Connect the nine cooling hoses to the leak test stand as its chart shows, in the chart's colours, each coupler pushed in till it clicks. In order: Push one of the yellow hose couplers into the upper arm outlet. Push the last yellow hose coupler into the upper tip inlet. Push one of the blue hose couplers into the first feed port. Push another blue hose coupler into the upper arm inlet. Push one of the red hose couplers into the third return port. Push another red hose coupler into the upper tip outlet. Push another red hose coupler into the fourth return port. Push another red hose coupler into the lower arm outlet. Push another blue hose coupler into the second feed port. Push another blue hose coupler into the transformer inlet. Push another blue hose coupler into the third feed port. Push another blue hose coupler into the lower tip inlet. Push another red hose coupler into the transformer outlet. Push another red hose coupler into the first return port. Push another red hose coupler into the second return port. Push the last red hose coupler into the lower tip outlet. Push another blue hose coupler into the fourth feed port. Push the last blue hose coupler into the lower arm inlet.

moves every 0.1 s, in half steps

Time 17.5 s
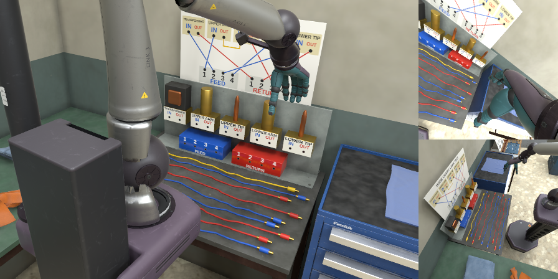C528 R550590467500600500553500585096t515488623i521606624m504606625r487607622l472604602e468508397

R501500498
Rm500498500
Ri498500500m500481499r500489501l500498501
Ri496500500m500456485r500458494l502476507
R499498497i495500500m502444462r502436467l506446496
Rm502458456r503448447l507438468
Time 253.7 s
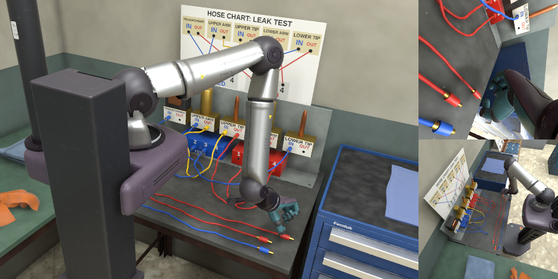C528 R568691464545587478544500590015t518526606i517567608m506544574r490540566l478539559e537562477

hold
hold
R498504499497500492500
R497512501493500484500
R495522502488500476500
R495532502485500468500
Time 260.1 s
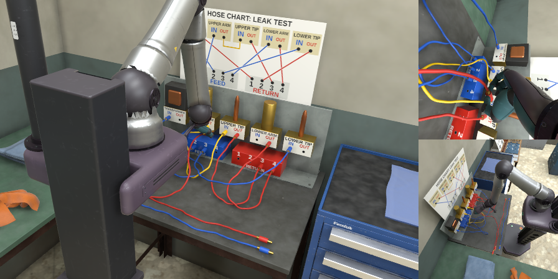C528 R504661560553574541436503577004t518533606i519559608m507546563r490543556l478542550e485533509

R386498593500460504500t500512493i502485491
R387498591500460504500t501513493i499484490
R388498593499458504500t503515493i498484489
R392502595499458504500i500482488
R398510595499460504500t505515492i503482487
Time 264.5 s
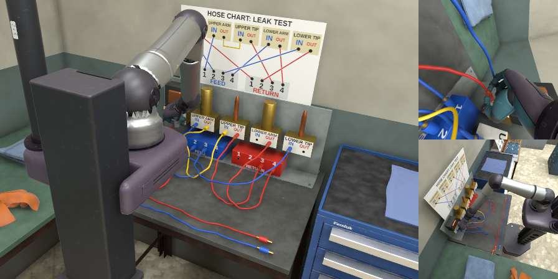C528 R473673601523581554408500540004t518533606i519558608m507546563r490543556l478542550e488555517

R510494513513494494500
R513494516520492493500t502523486i505476482
R515492517523490492500
R516492515523490492500
R517490517520490493500
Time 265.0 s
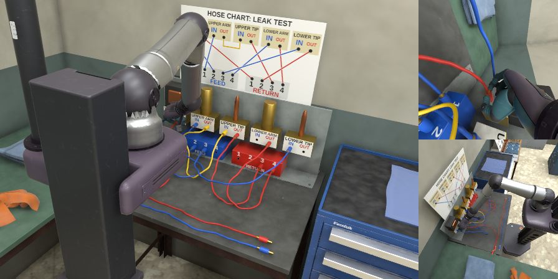C528 R474672603523575562406500535003t520534606i519558607m507546563r490543556l478542550e489557517

R518490516512490496500
R516490515503492499500
R515490517497494501500t500524485i505477484
R515492517493496502500
R515492517492498503500
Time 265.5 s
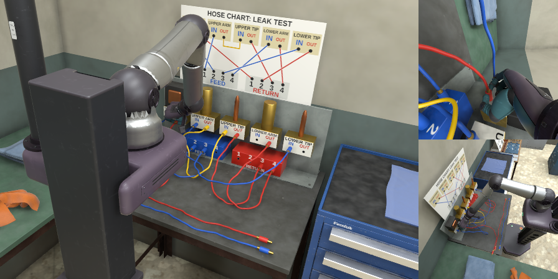C528 R474672604520572566404500529003t523535605i519559607m507546563r490543556l478542550e490558517

R513492516492500503500
R511494511490502503500
R512494513490502503500
hold
hold
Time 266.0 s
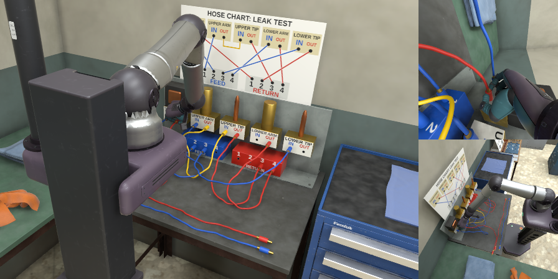C528 R474672605519576562404500528002t523535605i518559608m507546563r490543556l479542550e488558518

hold
hold
hold
R504498500t499517490i504481488
R504494500497506501500t499506497i501493497
R503494497497508503500t500499500i500501500
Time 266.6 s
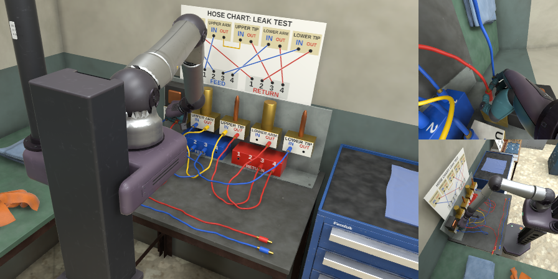C528 R474672605519576562404500529003t523535605i518559608m507546563r490543556l478542550e488558518

R501494492t500497500i499503500
R501494492497506501500t500495500i499505500
R501492492497506501500t497491501i499508500m500499505r500498503l500498504
R495476481497508503500t495493502m500498507r500499503
R485458468496512509500t496497501i500504500m500498507r500498507l500497508
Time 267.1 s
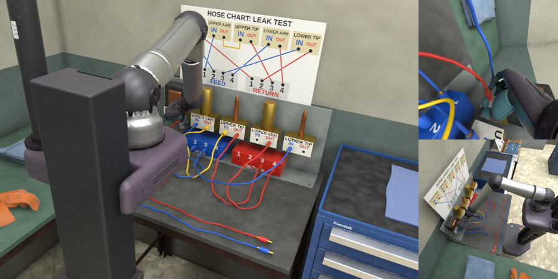C528 R474671604521577560405501533015t521526606i517567608m507544567r490542559l479540553e488555517

R467440448495522517500t497500500m500500506r500500504
R450434431492532527500i500499500m500500504r500500504l500499506
R436446423489542534500m500500503r500500502
R433462424487548538500l501500501
R432480428486552540500r500499501
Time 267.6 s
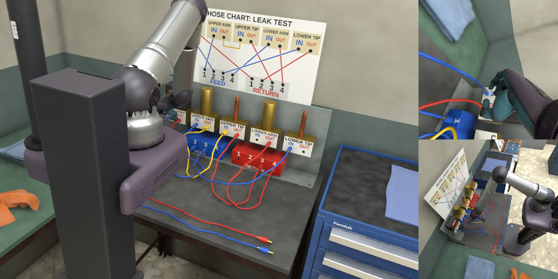C528 R464661591519584551418485555015t518526606i517567608m507543574r490541564l479539560e487542513

R434490433485554539500r500499501
R435496436485554539500r500499501
R437498436485556539500r500500501
R439500437486556540500
R439500437486556540500
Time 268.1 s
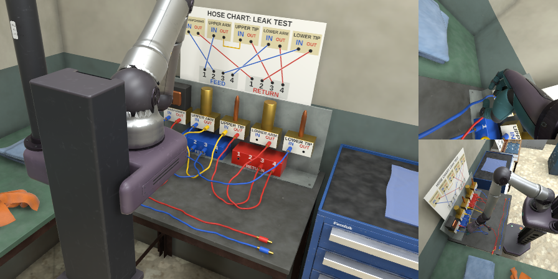C528 R450661579511593537449474582015t518526606i517567608m507543574r490540566l479539560e478537513

R437498436486556540500
R437500436486554540500m500500501
R438500435486554540500
R438502435486554540500
R438500435486556542500
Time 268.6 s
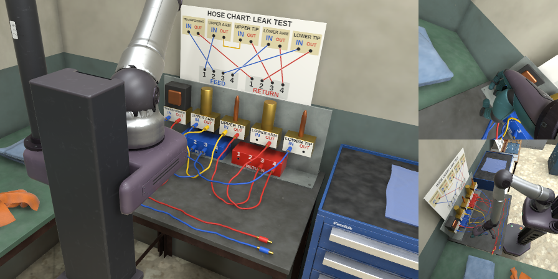C528 R437661567496596527489473596015t518526606i517567608m507543574r490540566l479539560e470535513

R438502435486556542500
R437502436486556540500
R438502435486554540500
R438504435486554540500
R437506432486554540500
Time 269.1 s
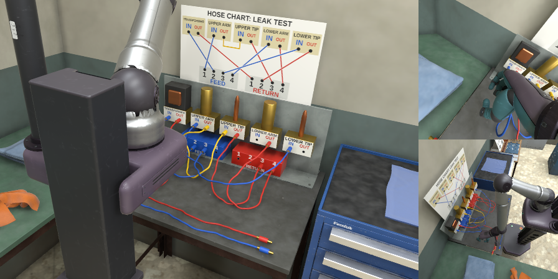C528 R424662555478595523531484594015t518526606i517567608m507543574r490540566l479539560e466537515

R432522426486554540500
R431544419486552540500
R436580417489540532500
R446612419492528520500
R460624428
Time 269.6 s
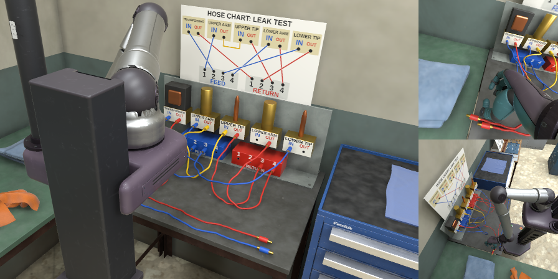C528 R412672542465591524557500582015t518526606i517567608m507543574r490540566l479539560e459552521

R469616438e454636523
R480592453e465608512
R488568465e476580506
R494540478e482546502
Re487524499
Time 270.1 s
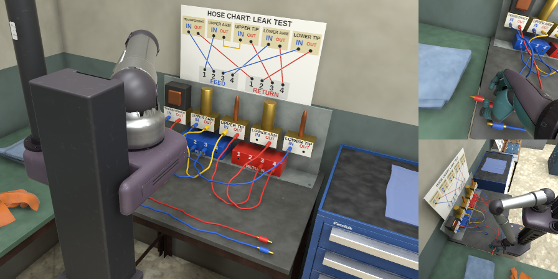C528 R407690533465590525560501580015t518526606i517567608m507543574r490540566l479539560e452572524

hold
hold
R501500498
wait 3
R495514502502496501500
R491530507502492501500
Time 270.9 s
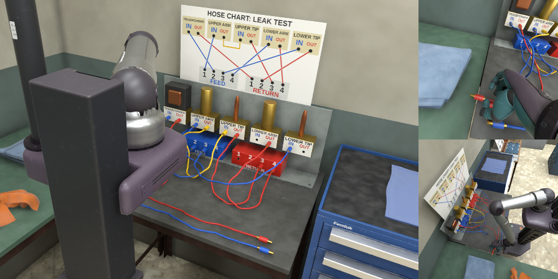C528 R407691533465590525559501581015t518526606i517567608m507543574r490540566l479539560e452573524

R485550511504488501500
R484560513504488501500
R487558510502490501500
R491546507
R497528503
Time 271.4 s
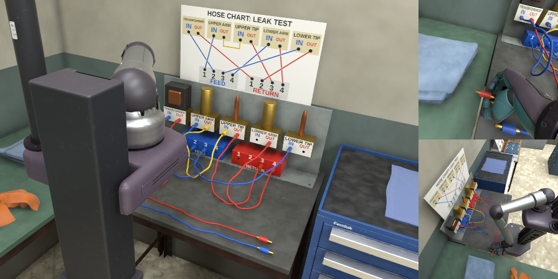C528 R404701535462590523554501584015t518526606i517567608m507543574r490540566l479539560e449581524

hold
hold
hold
hold
Rt500505500i501495500
